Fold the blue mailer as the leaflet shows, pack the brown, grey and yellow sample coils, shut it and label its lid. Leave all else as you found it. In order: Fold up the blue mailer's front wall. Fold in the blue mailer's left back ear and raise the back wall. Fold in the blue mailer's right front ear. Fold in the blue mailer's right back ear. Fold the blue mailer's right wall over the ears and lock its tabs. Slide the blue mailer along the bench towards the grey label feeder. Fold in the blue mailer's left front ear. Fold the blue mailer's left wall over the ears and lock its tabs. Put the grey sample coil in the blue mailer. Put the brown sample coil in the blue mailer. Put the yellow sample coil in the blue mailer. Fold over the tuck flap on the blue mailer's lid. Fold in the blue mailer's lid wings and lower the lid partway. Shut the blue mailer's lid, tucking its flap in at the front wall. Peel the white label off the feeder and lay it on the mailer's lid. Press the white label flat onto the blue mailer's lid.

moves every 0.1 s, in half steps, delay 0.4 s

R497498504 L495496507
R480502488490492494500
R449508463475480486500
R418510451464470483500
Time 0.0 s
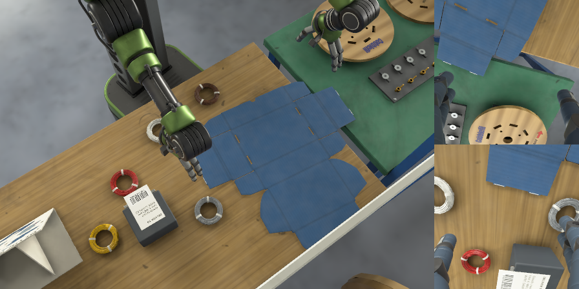C566 R473772364500600500572500430126t500425646i512574647m488574647e440687420 L578759448500600500428500570126t500575645i512426647m488426647e536666494

R400502451459464486500
R391488465461462494500
R389478482462464502500
R390470501468468508500
R392466518474472511500 L497496506
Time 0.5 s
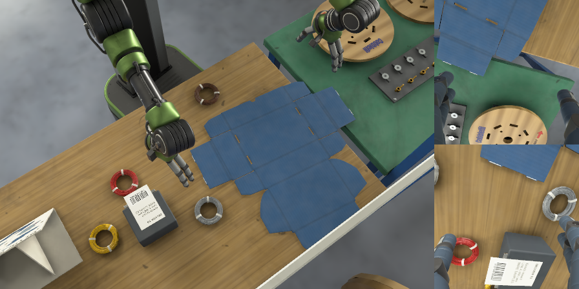C566 R462774356510598483581482444126t500425646i512574647m488574647e428699430 L578759448500600500428500570126t500575645i512426647m488426647e537665493

R395464533480476513500
R398462542484478517500
R402460549487482518500
R406456554490486519500
R412456560492488520500
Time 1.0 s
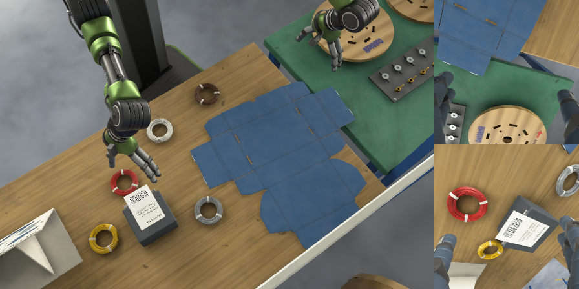C566 R439769354514593465592475469126t500425646i512574647m488574647e415709446 L578759449500600500428500570126t500575645i512426647m488426647e537665493

R415454565495490521500
R418454568498492522500
R420452571500494521500
R424450574501494520500
R426448575501494520500
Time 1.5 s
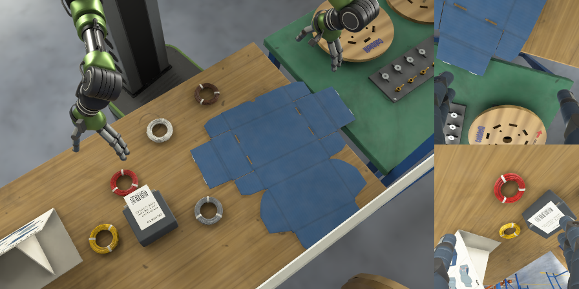C566 R416758367505591458598488485126t500425646i512574647m488574647e405714470 L578759449500600500428500570126t500575645i512426647m488426647e537665493

R443458559501496515500
R468476535
hold
hold
hold
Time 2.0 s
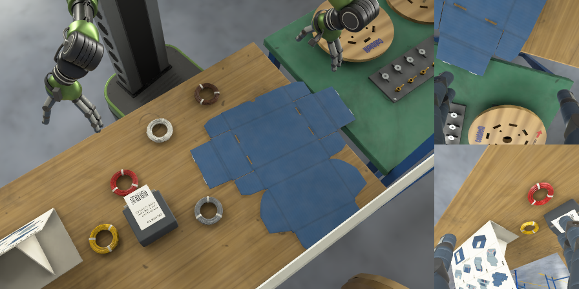C566 R399747383494591458599502490126t500425646i512574647m488574647e400713487 L578759449500600500428500570126t500575645i512426647m488426647e537665493

R534492523507480501500 L510500488490500489500
R572484546515458499500 L519500476478498480500
R599478563520442499500 L509494466473482471500
R608476568521436498500 L492480459473462467500
R612478568520432499500 L477472451476448467500
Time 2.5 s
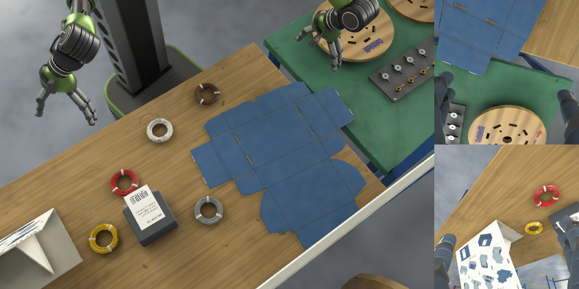C566 R398746384493591459599503490126t500425646i512574647m488574647e400713488 L578759448500600500428500570126t500575645i512426647m488426647e537665493

R615478564521430500500 L469470446473440471500
R615478564520426503500 L470472443473438478500
R618478565520424503500 L471472445471436484500
R617480567518420504500 L472472447470434491500
R617482567516418505500 L472472447470432498500
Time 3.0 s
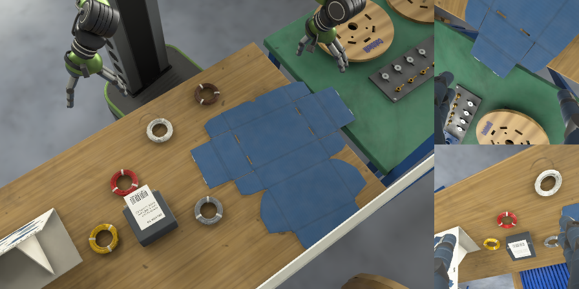C566 R421742398508596473593502536126t500425646i512574647m488574647e394712493 L579756439525596485418529549126t500575645i512426647m488426647e524686503

R618488569514418506500 L472470447467432506500
R619494568513418507500 L474470446467430510500
R619502568511418508500 L474470446465430516500
R621504567511418508500 L476470445466430522500
R622508569509422509500 L477472447465432528500
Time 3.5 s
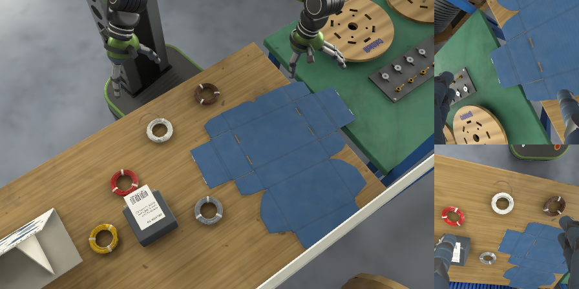C566 R450737415513599496551497586126t500425646i512574647m488574647e391713485 L572749424543589483410541488126t500575645i512426647m488426647e514694506

R622508569506424508500 L478472449465436532500
R621508572505426506500 L481478465473454526500
R621508572504426507500 L489486483
R621508572504426507500 L496494497496494505500
R619508571501428506500
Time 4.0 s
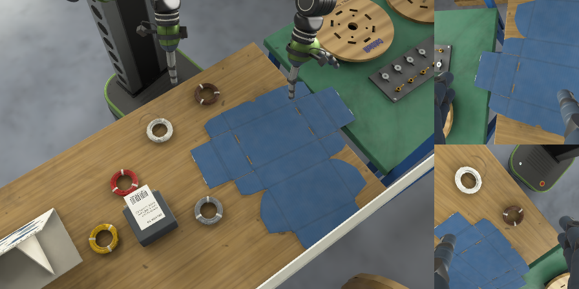C566 R477739430503600508492492599126t500425646i512574647m488574647e400714476 L567743411536591482426516434126t500575645i512426647m488426647e512695506

R588504551500448504500
R546502528
hold
R499500503501498497500
hold
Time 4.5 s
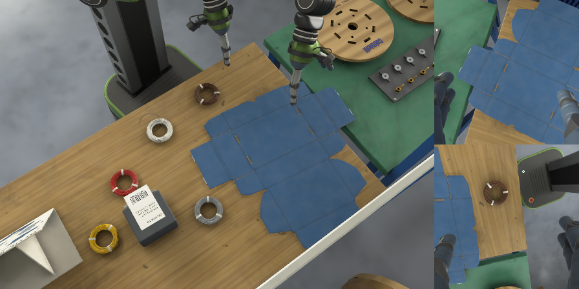C566 R502741445491599508442488581126t500425646i512574647m488574647e417713472 L566741409532592480433507426126t500575645i512426647m488426647e512695506

hold
hold
hold
hold
L497498504
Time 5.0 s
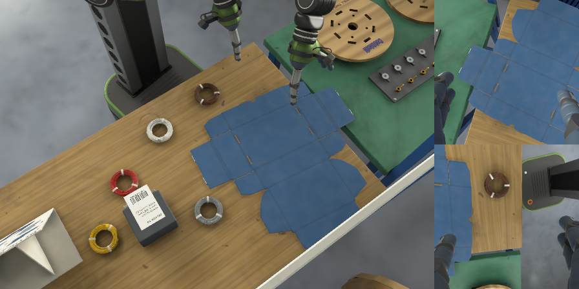C566 R504741446491599508439488578126t500425646i512574647m488574647e418713472 L565741409532592480433507426126t500575645i512426647m488426647e512695506

hold
hold
hold
hold
B501505495
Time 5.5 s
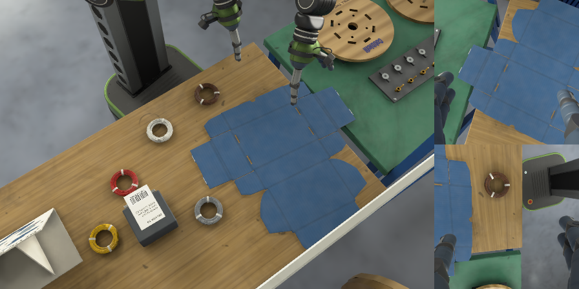C566 R504741446491599508439488578126t500425646i512574647m488574647e418713472 L566741409532592480433507426126t500575645i512426647m488426647e512695506

B502516485
B504530474
B506541464
B507550456
B508555451
B509557450
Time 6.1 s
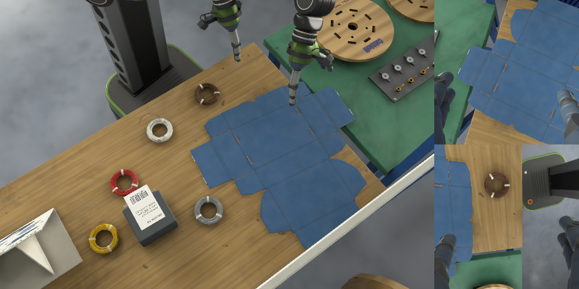C566 R504741446492599509441488580126t500425646i512574647m488574647e421713476 L564741407532592479430508429126t500575645i512426647m488426647e516695506

B509555451
B508549455
B506541462
B505531472
B503519483
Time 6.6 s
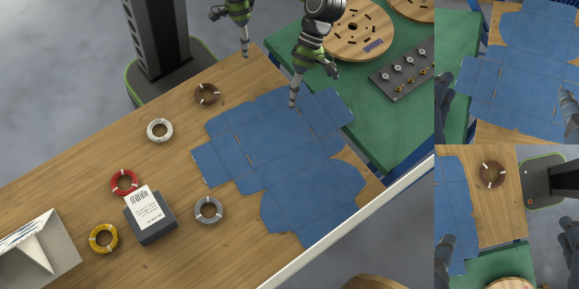C566 R514741452493599510456488589126t500425646i512574647m488574647e437713495 L567741403527592473419507442126t500575645i512426647m488426647e535695507

hold
hold
B500500500
R496502502 L496502502
R504512503e505512497 L505512504e503510496
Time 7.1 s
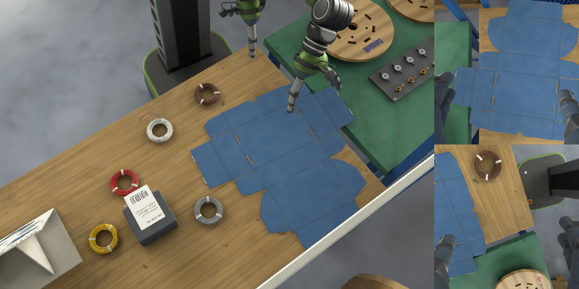C566 R520741452494599510467488593126t500425646i512574647m488574647e445713503 L567741398524592470413507451126t500575645i512426647m488426647e545695506

R506524503e504526498 L506526503e503524496
R504538503e504540498 L504538503e501538497
R499548503e502546499 L498548501e501544497
R496560502e498550501 L496558500e501548497
R496560500e498550501 L496558500e501548497
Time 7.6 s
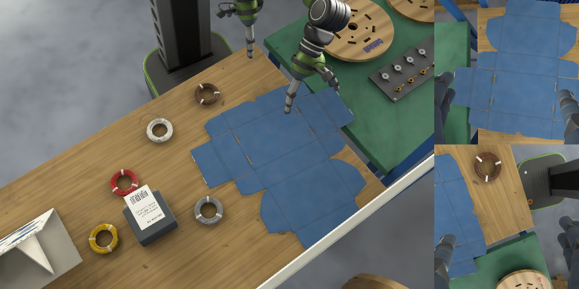C566 R519742452495599510466488593126t500425646i512574647m488574647e445715503 L565743398524592471413507451126t500575645i512426647m488426647e545697506

R496554502e500550500 L496552502e501548497
R499548503e502548499 L499548503e501548497
R499546503e504548498 L500544504e501548497
R501546502e504548498 L500546504e501546497
R498544501e504548498 L499544503e501546497
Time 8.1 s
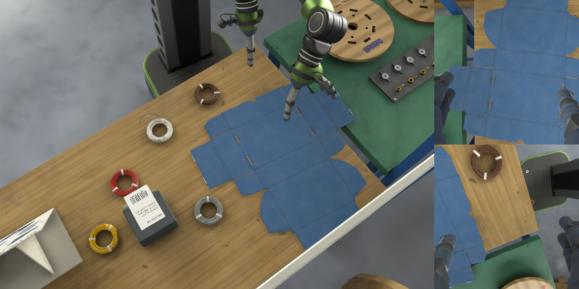C566 R519755452494599510466488593126t500425646i512574647m488574647e445726503 L566755398524592471413507451126t500575645i512426647m488426647e545708506

R498546501e504548498 L498546501e501546497
R498548501e502548499 L498546501e501546497
R499548503e502548499 L498546501e501546497
R499546503e502548499 L499546503e501546497
R499544503e504548498 L499544503e501546497
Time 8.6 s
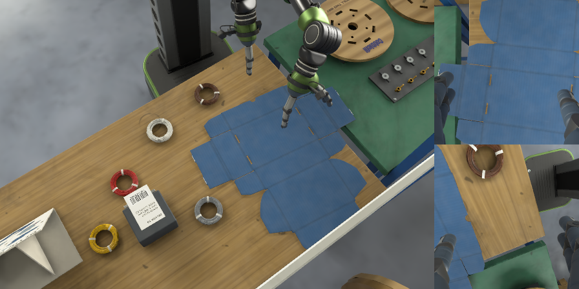C566 R519766452494599510466488593126t500425646i512574647m488574647e445737503 L566766398524592471413507451126t500575645i512426647m488426647e545719507

R498544501e504548498 L499544503e501546497
R498546501e504548498 L501546502e501546497
R498548501e502548499 L500548500e501546497
R501546502e504548498 L498544501e501546497
R501538502e505548497 L498534501e501546497
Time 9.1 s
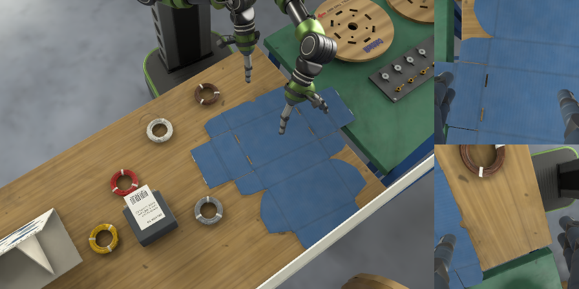C566 R519777452494599510466488593126t500425646i512574647m488574647e445748503 L566777398524592471413507451126t500575645i512426647m488426647e545730507

R499524503e505536497 L499522503e501534497
hold
hold
hold
R486502491500502500500 L496472500
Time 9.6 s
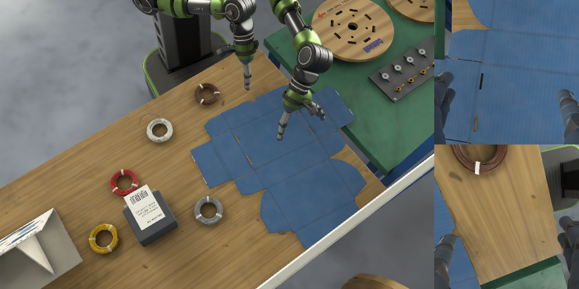C566 R519787452494599510466488593126t500425646i512574647m488574647e445759503 L566787398524592471413507451126t500575645i512426647m488426647e545741506

R476504483 L491454496
R476502485500502500500 L481482485500502500500
R487500493500502500500 L473530478
L477544483500502500500
L489526492
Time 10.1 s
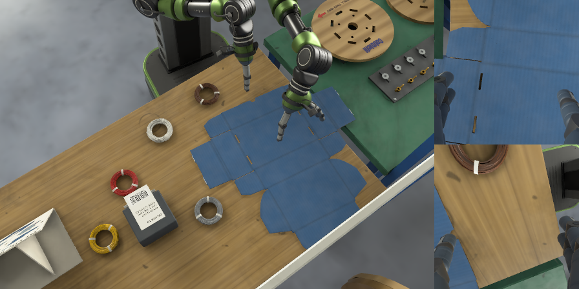C566 R518787452494599510467488594126t500425646i512574647m488574647e445759503 L566786398524592471413507451126t500575645i512426647m488426647e545741506

hold
hold
hold
L498498501
hold
